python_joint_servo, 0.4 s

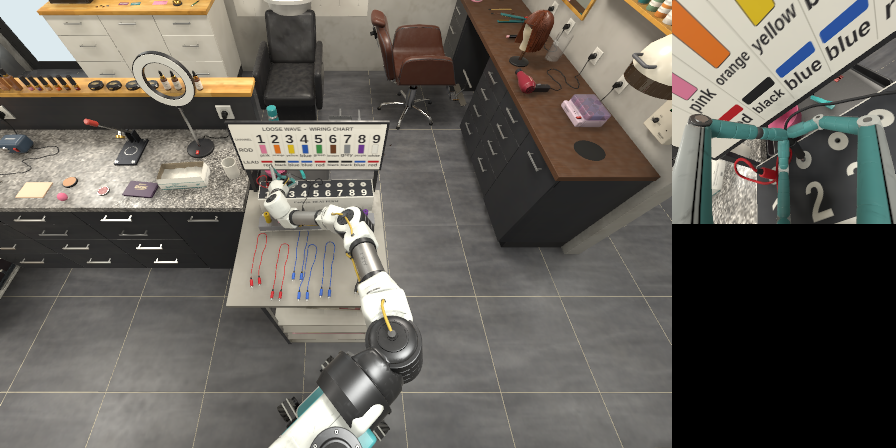R joints 71 34 -110 54 9 -49 -84, 878 -464 1038, 75 -52 -41, -51 -5 -86, 0, tips 0 0 167, 8 6 167, -7 4 166. Torso joints 534. Base. Head -42 57. Camera 28 -56 2045, 40 -35 -85, -66 -75 0
arm.servo_j([1.240, 0.600, -1.928, 0.944, 0.149, -0.855, -1.462])
arm.gripper.move(0.000)
arm.move_thumb(0.000, 0.000, 0.167)
arm.move_index(0.008, 0.006, 0.167)
arm.move_middle(-0.007, 0.004, 0.166)
torso.move(0.534)
base.move(0.000, 0.000, 0.000)
head.move(-0.725, 1.003)

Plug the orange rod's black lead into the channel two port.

arm.servo_j([1.231, 0.604, -1.906, 0.978, 0.131, -0.890, -1.407])
arm.gripper.move(0.001)
arm.move_thumb(0.000, 0.011, 0.160)
arm.move_index(-0.005, -0.003, 0.159)
arm.move_middle(0.004, -0.003, 0.159)
head.move(-0.723, 1.003)
